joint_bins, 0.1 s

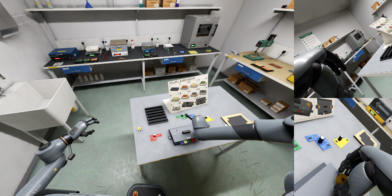R joints 64 66 -115 101 33 -63 144, 518 -368 56, 0 -1 -100, 50 -87 1, 28, tips 17 24 123, 25 67 124, 6 70 124, -13 42 56. L joints -34 42 2 102 -33 29 65, 438 361 172, 59 -27 -77, -69 32 -64, 46, tips 17 -15 123, 26 -78 125, 6 -78 125, -13 -40 67. Torso joints 844. Base. Head 3 45. Camera 131 4 751, 71 3 -70, 5 -100 0

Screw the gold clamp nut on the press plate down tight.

125 137 125 126 96 156 113 69 128 128 128 128 128 128 128 128 128 128 128 128 128 128 128 128 128 128 128 123 128 128 128 128 128 128 128 128 128 128 128 128 128 128 128 128 128 128
